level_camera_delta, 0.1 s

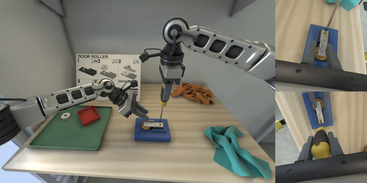R 102 243 338, 0 100 0, 3 0 100, 33. L 34 366 352, 77 64 -5, -7 0 -100, 24. Base. Head -9 34. Camera 470, 0 57 82, 100 0 0

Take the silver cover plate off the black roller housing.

R500500500500500500490 L500503500500500500500 B500500500 E501500
